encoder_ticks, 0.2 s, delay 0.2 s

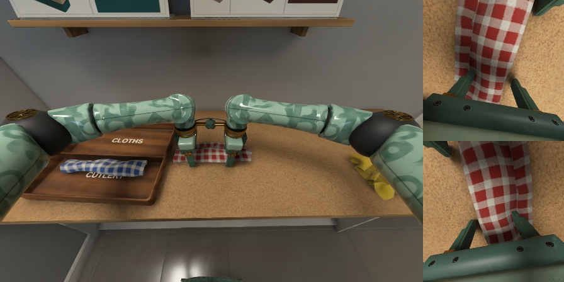R joints 96 22 -93 89 115 -96 6, 536 -62 838, 1 9 -100, 100 0 1, 75. L joints 97 23 -94 89 116 -97 6, 536 71 838, 0 -7 -100, -100 0 0, 76. Torso joints 232. Base. Head 0 46. Camera 194 0 1267, 70 0 -72, 0 -100 0
3146,2303,991,3064,3354,959,2117,75,3153,2310,983,3065,3365,949,2115,76,232,0,0,2048,2048,2569

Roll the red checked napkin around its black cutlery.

3144,2301,990,3059,3358,959,2119,75,3152,2307,980,3066,3356,950,2119,76,232,0,0,2048,2049,2568
